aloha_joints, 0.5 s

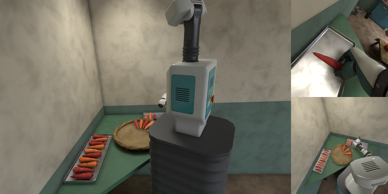R joints 2 39 74 17 -97 145, 291 -590 25, 22 -4 -97, -86 -48 -18, 15, tips 15 25 124, 15 68 126, 6 43 74, -10 40 66, -21 38 59. Torso joints 453. Base. Camera -201 662 717, 50 -80 -34, -86 -52 -5
[0.043, 0.675, 1.284, 0.300, -1.686, 2.524, 0.16, 0.015, 0.025, 0.124, 0.015, 0.068, 0.126, 0.006, 0.043, 0.074, -0.010, 0.040, 0.066, -0.021, 0.038, 0.059, 0.453, 0.000, 0.000, 0.000]

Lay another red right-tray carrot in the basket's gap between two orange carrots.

[0.043, 0.674, 1.282, 0.298, -1.683, 2.525, 0.00, 0.017, 0.047, 0.118, 0.017, 0.048, 0.119, 0.007, 0.043, 0.070, -0.010, 0.040, 0.062, -0.020, 0.040, 0.055, 0.453, 0.000, 0.000, 0.000]
